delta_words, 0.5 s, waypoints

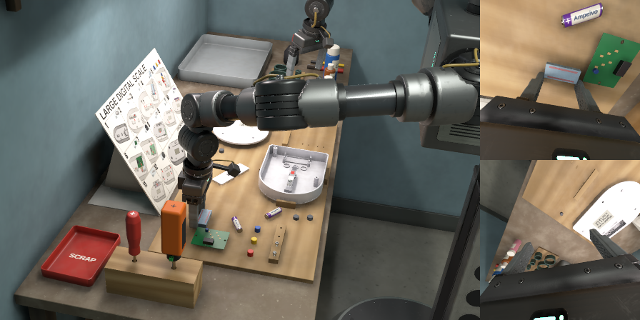R 232 737 1702, -9 99 11, -79 0 -61, 110. L -59 909 1186, 0 100 0, -19 0 -98, 60. Base. Camera 936, 3 53 85, 100 -5 0

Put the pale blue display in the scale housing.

R right 0 L right 1 away 6 close 4 B500500500
